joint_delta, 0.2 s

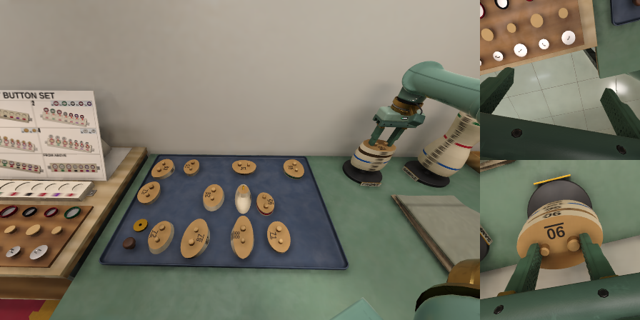R joints 119 74 -119 49 133 -102 32, 441 -686 151, 1 0 -100, 45 90 1, 49. L joints 101 59 -71 88 146 -143 34, 518 386 262, 0 0 -100, -78 -62 0, 110. Torso joints 278. Base. Camera 168 -33 520, 69 -29 -67, -39 -92 0

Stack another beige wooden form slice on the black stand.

R486502501505496518495494 B500500500
